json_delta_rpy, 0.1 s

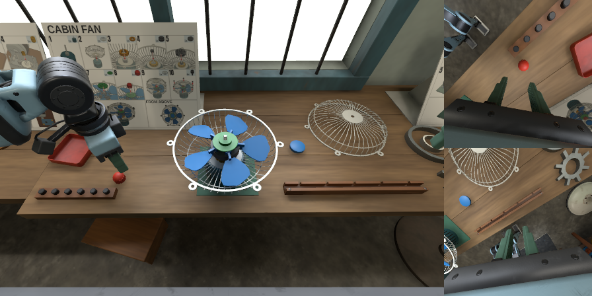R 422 -393 996, 0 0 -100, -33 -94 0, 21. L 479 251 862, 0 0 -100, 81 59 0, 44. Base. Head 0 52. Camera 203 0 1262, 62 0 -79, 0 -100 0

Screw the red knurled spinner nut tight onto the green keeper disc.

{"left": {"position": {"x": -1.0, "y": 7.3, "z": -5.8}, "rotation": {"roll": 0.0, "pitch": 0.0, "yaw": 5.2}}}
